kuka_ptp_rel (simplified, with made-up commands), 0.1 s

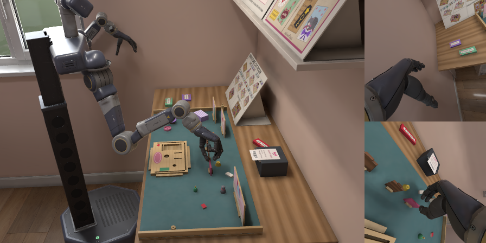R joints 70 34 -32 92 8 -79 -18, 419 -587 887, -15 -34 -93, 92 -40 0, 17, tips 15 31 124, 23 62 125, 6 62 125, -10 40 66, -22 39 59. L joints 91 76 -48 119 83 -99 19, 367 367 1091, 0 0 -100, -100 0 0, 96, tips 15 12 123, 21 -106 124, 4 -106 125, -13 -107 122, -28 -104 102. Torso joints 560. Base. Camera -133 -1566 1697, 35 80 -49, 90 -42 -4

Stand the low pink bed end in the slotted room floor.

R: PTP_REL {A1 -0.12, A2 -0.55, A3 -0.08, A4 -0.44, A5 -0.72, A6 0.76, A7 0.46}
R: GRIP(17.0)
